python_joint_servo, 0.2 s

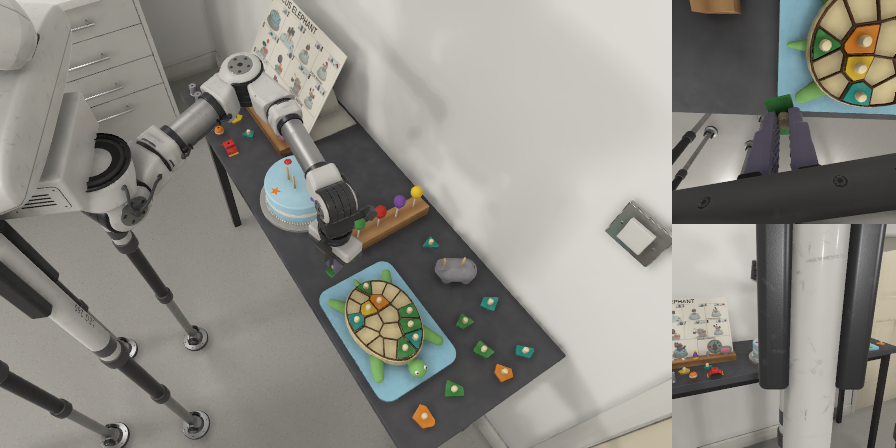R joints -48 98 92 120 83 84 -109, 646 -90 916, -1 -1 -100, 61 -79 0, 11. Torso joints 642. Base. Camera 567 -597 1828, 9 56 -83, 99 -16 0
arm.servo_j([-0.839, 1.714, 1.606, 2.101, 1.449, 1.466, -1.907])
arm.gripper.move(0.011)
torso.move(0.642)
base.move(0.000, 0.000, 0.000)

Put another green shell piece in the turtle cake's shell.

arm.servo_j([-0.636, 1.701, 1.654, 1.933, 1.473, 1.438, -2.182])
arm.gripper.move(0.000)
